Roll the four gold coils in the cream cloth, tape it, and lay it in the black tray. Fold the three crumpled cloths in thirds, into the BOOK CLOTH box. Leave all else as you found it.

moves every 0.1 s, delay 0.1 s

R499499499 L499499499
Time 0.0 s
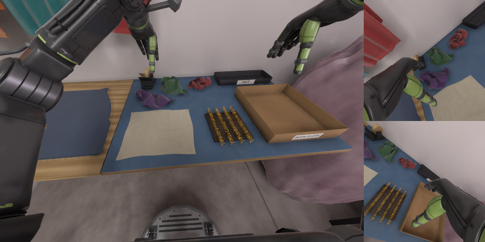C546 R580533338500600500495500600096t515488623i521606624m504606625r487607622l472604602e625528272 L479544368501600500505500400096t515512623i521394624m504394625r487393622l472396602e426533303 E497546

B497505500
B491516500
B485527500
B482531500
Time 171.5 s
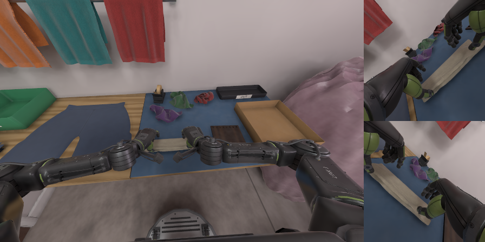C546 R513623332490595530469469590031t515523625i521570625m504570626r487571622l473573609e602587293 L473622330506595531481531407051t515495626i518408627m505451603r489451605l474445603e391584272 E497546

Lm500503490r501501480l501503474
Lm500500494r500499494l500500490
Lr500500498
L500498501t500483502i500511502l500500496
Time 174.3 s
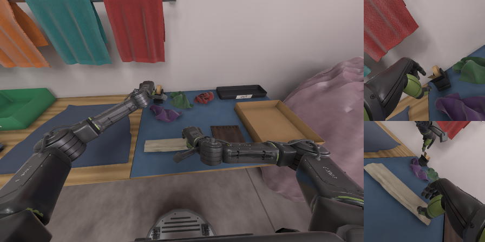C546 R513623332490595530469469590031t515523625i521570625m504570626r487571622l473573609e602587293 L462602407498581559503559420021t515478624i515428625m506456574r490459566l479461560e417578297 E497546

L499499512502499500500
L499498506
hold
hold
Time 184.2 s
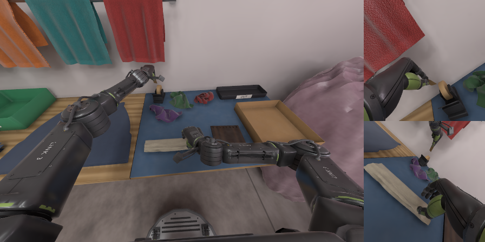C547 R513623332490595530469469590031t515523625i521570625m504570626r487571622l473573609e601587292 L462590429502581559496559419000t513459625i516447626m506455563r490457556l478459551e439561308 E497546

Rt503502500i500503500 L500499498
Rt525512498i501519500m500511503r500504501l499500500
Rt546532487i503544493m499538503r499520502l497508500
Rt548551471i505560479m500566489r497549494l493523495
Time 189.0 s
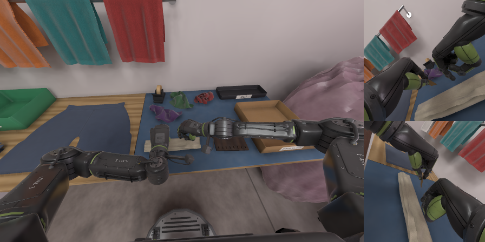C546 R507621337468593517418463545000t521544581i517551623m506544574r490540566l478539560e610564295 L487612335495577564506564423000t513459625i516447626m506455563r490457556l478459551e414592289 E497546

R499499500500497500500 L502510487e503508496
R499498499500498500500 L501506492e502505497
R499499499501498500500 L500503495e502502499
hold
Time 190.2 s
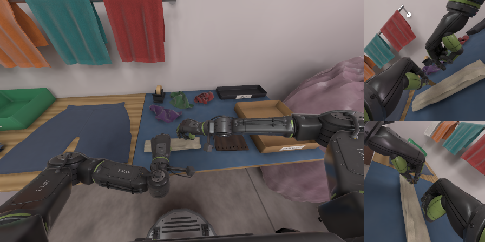C546 R505621337466593516416462540000t521545581i517551623m506544574r490540566l478539560e608561297 L488618329495576564506564424000t513459625i516447626m506455563r490457556l478459551e415596287 E497546

R493502498 L499507499
R492502498 L499507499
R492501499 L499507499
R492502499 L499507497
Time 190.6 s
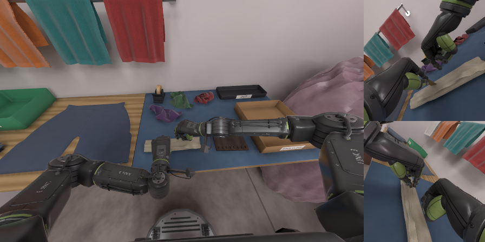C546 R503623337466593516416462540000t521545581i517551623m506544574r490540566l478539560e607563298 L487622329495576564506564424000t513459625i516447626m506455563r490457556l478459551e415597286 E497546

R492502498 L500506495
R492501498 L500506494
R493501498 L500506493
R493502499 L500506494
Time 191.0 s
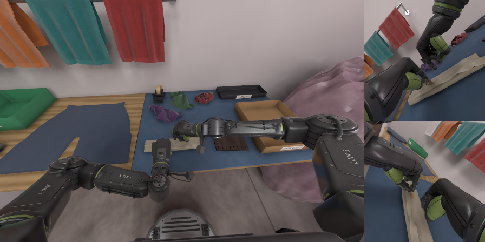C546 R499624337466593516416463540000t521545581i517551623m506544574r490540566l478539560e604566299 L487625328495576564506564424000t513459625i516447626m506455563r490457556l478459551e415599284 E497546

R492502499 L501506494e502501500
R492502499 L500506495
R493502499 L500506495
R494501499 L500506495
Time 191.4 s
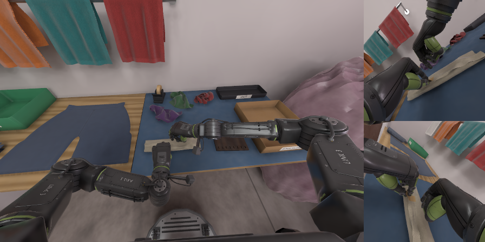C546 R496625337466593516416463540000t521545581i517551623m506544574r490540566l478539560e602569300 L488628326495576564506565424000t513459625i516447626m506455563r490457556l478459551e416600284 E497546

R494500498 L500504496
R496500498 L500503497
R498500499 L500502498
R499500500
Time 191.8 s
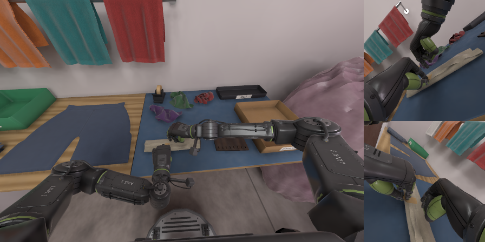C546 R494626336466593516416463540000t521545581i517551623m506544574r490540566l478539560e600570301 L488630324495576564506565424000t513459625i516447626m506455563r490457556l478459551e416601282 E497546

hold
hold
hold
R496500498
R493501497
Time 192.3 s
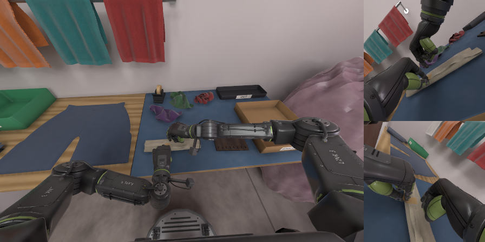C546 R494626337466593516416463540000t521545581i517551623m506544574r490540566l478539560e600571301 L488631324495576564506564424000t513459625i516447626m506455563r490457556l478459551e416602282 E497546

R491503497
R490505497
R492507497
R495507498
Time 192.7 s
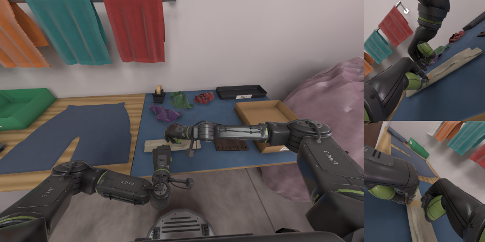C546 R490628336466593516416463540000t521545581i517551623m506544574r490540566l478539560e597574302 L488631324495576564506564424000t513459625i516447626m506455563r490457556l478459551e416602282 E497546

R497507498
R498506499
R499504499
hold
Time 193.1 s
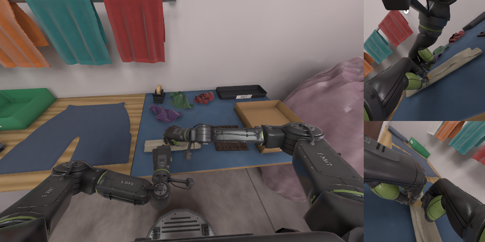C546 R488631336466593516416463540000t521545581i517551623m506544574r490540566l478539560e596577301 L488631324495576564506564424000t513459625i516447626m506455563r490457556l478459551e416602282 E497546

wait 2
R501500499
R501501499501500499500
R501502499
R500502499
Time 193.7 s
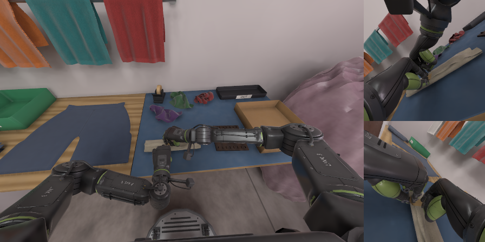C546 R489632336467593516416463540000t521545581i517551623m506544574r490540566l478539560e596578301 L488631324495576564506564424000t513459625i516447626m506455563r490457556l478459551e416602282 E497546

R500502499
R499502499
R500502499i498499500
R500502499
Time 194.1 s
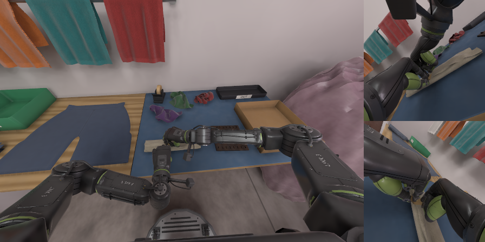C546 R489634336467593517416463540000t521545581i517551623m506544574r490540566l478539560e595579301 L488631324495576564506564424000t513459625i516447626m506455563r490457556l478459551e416602282 E497546

R500502499i499498501
Ri499498501
Ri499498500
hold
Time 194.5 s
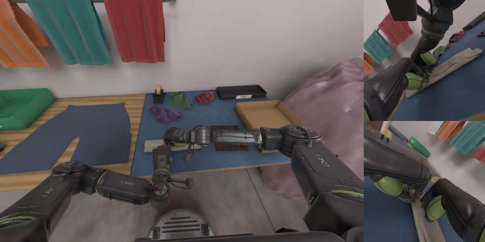C546 R488634336466593517416462539000t521545581i517549624m506544574r490540566l478539560e595579301 L488631325495576564506564424000t513459625i516447626m506455563r490457556l478459551e416602283 E497546

Ri500497499
hold
Ri501495499 Lt504476490i505524489
Ri501494498 Lt503484494i503516493m500501503r500501502l500501501
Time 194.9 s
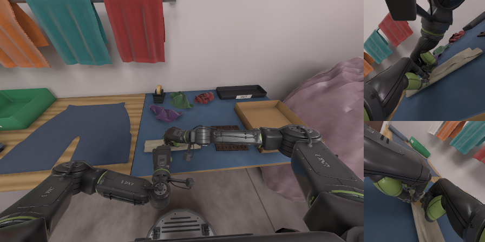C546 R488633336466593517416462539000t521545581i517547624m506544574r490540566l478539560e595579301 L488631325495576564506564424000t513459625i516447626m506455563r490457556l478459551e416602282 E497546

Lt502500498i500501498m500502507r500501503l501501503
Lt502512499i499488500m500501507r500502508l501502507
Lt502514499i498487500r500501505l500501505
R502504499 Lm500500502
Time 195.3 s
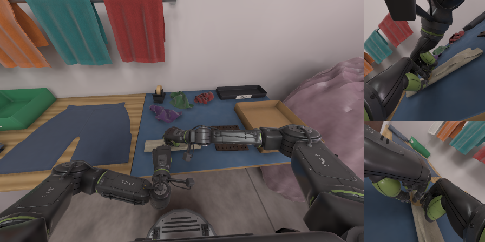C546 R488633336466593517416462539000t521545581i518544623m506544574r490540566l478539560e595579301 L488631325495576564506564424000t514461624i516445625m506457569r490459560l479460554e416602282 E497546

Lt501508500i500496500m500500502r500500502l500500502
Lm500500502
Li500501500m500500502
Lm500500502r500500502l500500501
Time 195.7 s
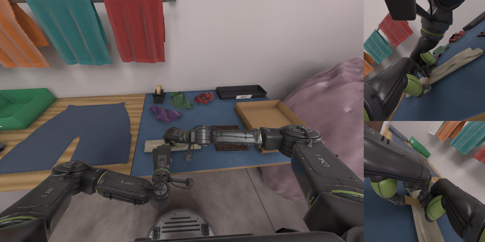C546 R488633336466593517416462539000t521545581i518544623m506544574r490540566l478539560e595579301 L488631325495576564506564424013t516473624i515435626m506456572r490459564l478461558e416602283 E497546

Lm500500502
L501499497t499500500
L501500495t499499500e500506494
L501500491499500500500e499509491
L500499488498501500500t500498501e497508490
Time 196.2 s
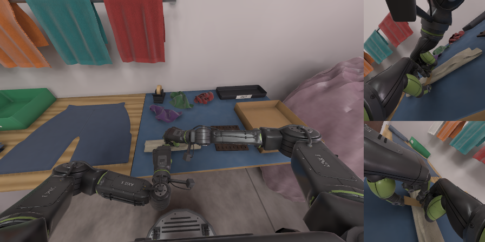C546 R488633336466593517416462539000t521545581i518544623m506544574r490540566l478539560e595579301 L488631324495577564506564424013t515474624i515435626m506456574r490459566l478461559e416603281 E497546

L500499485497503500500e494504493
L499498484496504499500t500498500e492499495
L498498487495505499500
L498498490495505500500
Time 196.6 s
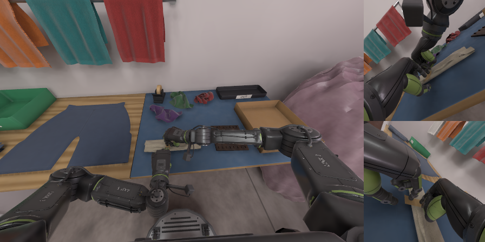C546 R488633336466593517416462539000t521545581i518544623m506544574r490540566l478539560e595579301 L488631318497579561504561421011t515472625i515435626m506456574r490459566l478461559e414604278 E497546

L498497493496505500500
L498495494496505500500
L498492495496505500500
L498490496496505500500
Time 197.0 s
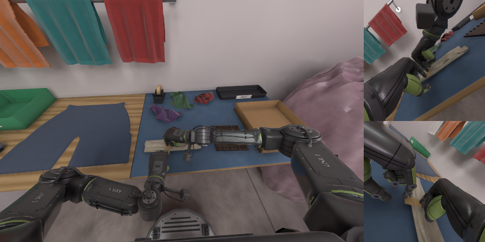C546 R488633336466593517416462539000t521545581i518544623m506544574r490540566l478539560e595579301 L487630314502583555497555417010t515471624i515435626m506456574r490459566l478461559e410602277 E497546

L497488497496505500500
L497487497496505501500
Ri500498499 L497486498496505501500
L498487498497504500500
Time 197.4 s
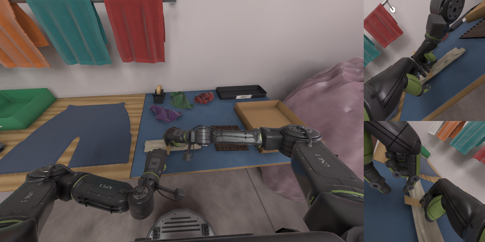C546 R488633336466593517416462539000t521545581i518544623m506544574r490540566l478539560e595579301 L486626313505587550491550414010t515471624i515435626m506456574r490459566l478461559e405597278 E497546

L498490499498503500500e493489503
L499494499499502500500
L500497499499501500500
L500498499
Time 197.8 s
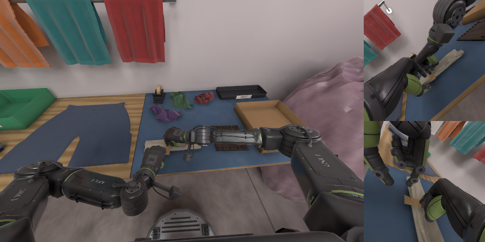C546 R488633336466593517416462539000t521545581i518544623m506544574r490540566l478539560e595579301 L485622312507588546486547413010t515471624i515435626m506456574r490459566l478461559e402593279 E497546

hold
hold
R502499499
R504493500499500500500i501497499
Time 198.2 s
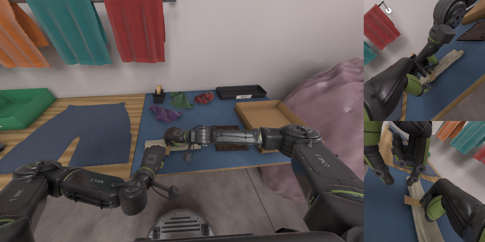C546 R488633336466593517416462539000t521545581i518544623m506544574r490540566l478539560e595579301 L485621312508589546486547413010t515471624i515435626m506456574r490459566l478461559e402593279 E497546

R506485501499500500500
R509479502i500502501
R513481503i499505502
R516485504i499505502
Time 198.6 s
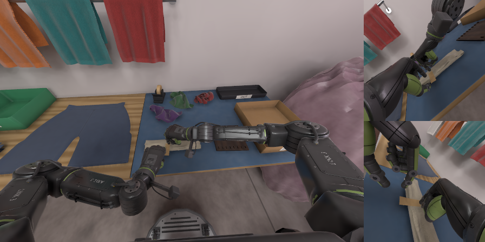C546 R491628336467593516416463540000t521544581i519542623m506544574r490540566l478539560e598574301 L485621312508589546486547413010t515471624i515435626m506456574r490459566l478461559e402593278 E497546

R520488505
R524489507
R528490509
R531492510
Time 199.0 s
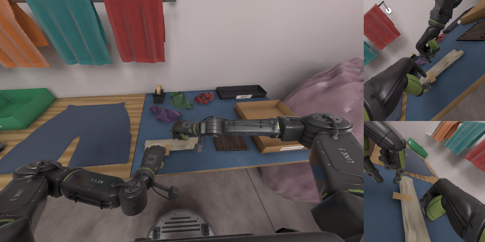C546 R499623339466593516416463540000t521544581i518547624m506544574r490540566l478539560e604565300 L485621312508589546486547413010t515471624i515435626m506456574r490459566l478461559e402593278 E497546

R534494511
R535496511
R529497510500500499500
R519498506
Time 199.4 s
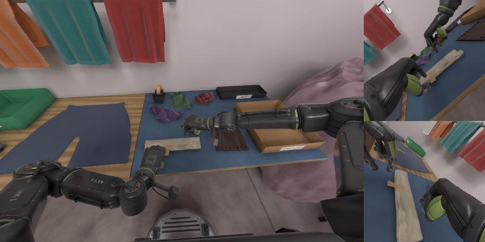C546 R514620344466593516417462540000t521544581i518547624m506544574r490540566l478539560e608548298 L485621312508589546486547413010t515471624i515435626m506456574r490459566l478461559e402593278 E497546

R509499502
R503499500
hold
hold
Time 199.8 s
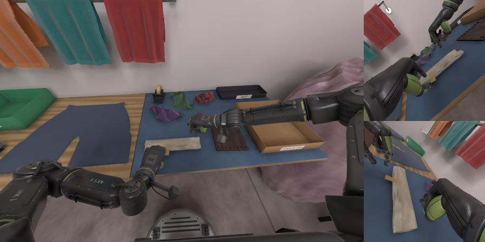C546 R519620345466593516416463540000t521544581i518547624m506544574r490540566l478539560e607540298 L485621312508589546486547413010t515471624i515435626m506456574r490459566l478461559e402593278 E497546

hold
hold
R499500498
R498500498
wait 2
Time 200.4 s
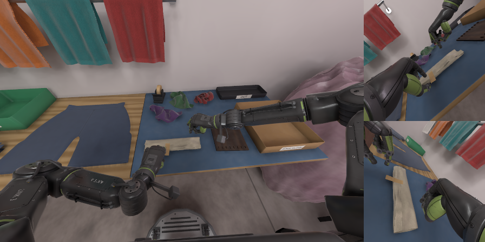C546 R519620345467593516416463540000t521544581i518547624m506544574r490540566l478539560e607541298 L485621312508589546486547413010t515471624i515435626m506456574r490459566l478461559e402593278 E497546

hold
Lt504499500i500498500m500500501
Lt527486497i499475500m499498517r500501507l501500501
Lt546468485i501448492m498474544r498494532l500501514
Lt545451469i508437479m496422544r493453553l493479541
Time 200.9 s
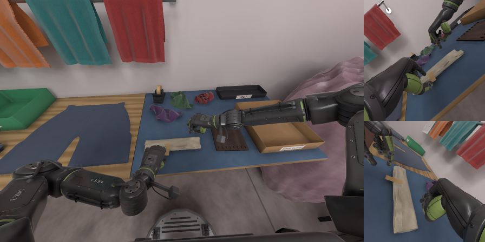C546 R518620345467593516416463540000t521544581i518547624m506544574r490540566l478539560e607541298 L485621312508589546486547413011t532464624i515421627m506456585r491460571l479461560e402593278 E497546

Lt520444458i509454477m499395508r490409533l482436537
Lt496454463i509474482r491409501l480422513
Lt488474478i505489491r500446482l484441487
Lt491491494i503493493m501491492l497477487
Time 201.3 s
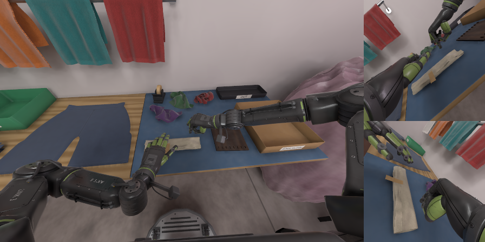C546 R518620345467593516416463540000t521544581i518547624m506544574r490540566l478539560e607541298 L485621312508589546486547413030t564402578i524362603m504352607r480369610l460393599e402593278 E497546

Lt495497500i502496495m500497497r502491492l501492492
L501501501t497498499l502495495
L502504503501498500500t498499499m500499499r500495495
L503508507501496500500
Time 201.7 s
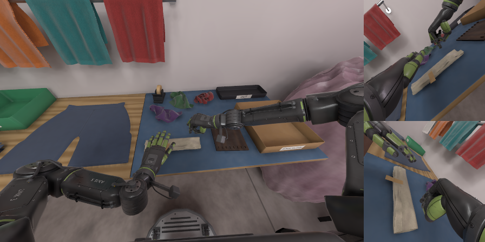C546 R518620345467593516416463540000t521544581i518547624m506544574r490540566l478539560e607541298 L485622313508588546486547413030t557397575i527357597m504347602r482356599l460378586e402593278 E497546

L505513512502494500500t499500500
L506517515502494500500
L505519514502494500500
L504519512502495500500e512508503
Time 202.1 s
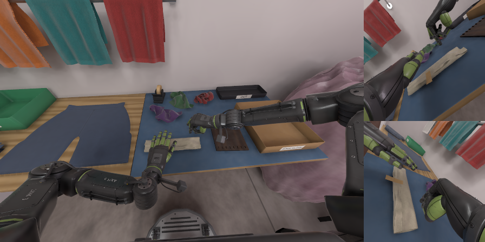C546 R518620345467593516416463540000t521544581i518547624m506544574r490540566l478539560e607541298 L487629318503587548494548413030t555396574i527357597m504347602r482355598l460377585e407597279 E497546

L504521509501496500500
L503521507501497500500
L501521503501498500500
L500522501
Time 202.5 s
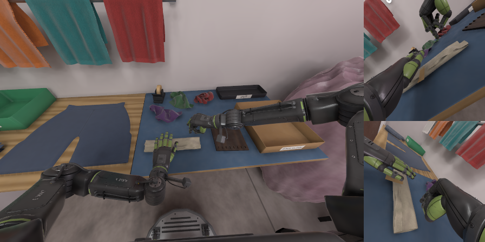C546 R518620345467593516416463540000t521544581i518547624m506544574r490540566l478539560e607541298 L489638323501587550499550413030t555396574i527357597m504347602r482355598l460377585e411601279 E497546

L500522499e503505497
L500518499
L500513499
L499508499
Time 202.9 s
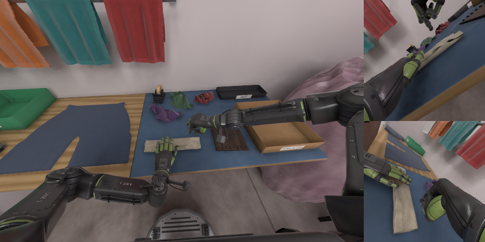C546 R518620345467593516416463540000t521544581i518547624m506544574r490540566l478539560e607541298 L489647323500586550499550414030t555396574i527357597m504347602r482355598l460377585e413604278 E497546

hold
hold
hold
L500499499500499500500
hold
